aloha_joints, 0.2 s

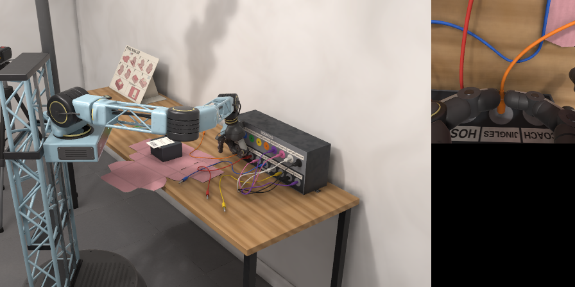R joints 30 87 81 103 -97 69 -51, 737 251 47, 18 15 -97, -59 81 2, 3, tips 0 -16 159, 30 95 176, 0 11 161, -30 96 176. Torso joints 539. Base. Camera 612 -1929 1112, 1 91 -42, 100 -1 0
[0.521, 1.526, 1.406, 1.798, -1.697, 1.206, -0.893, 0.02, 0.000, -0.016, 0.159, 0.030, 0.095, 0.176, 0.000, 0.011, 0.161, -0.030, 0.096, 0.176, 0.539, 0.000, 0.000, 0.000]

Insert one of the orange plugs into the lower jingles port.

[0.517, 1.525, 1.407, 1.794, -1.695, 1.207, -0.893, 0.00, 0.000, 0.002, 0.148, 0.030, 0.095, 0.176, 0.000, -0.015, 0.142, -0.030, 0.095, 0.176, 0.539, 0.000, 0.000, 0.000]
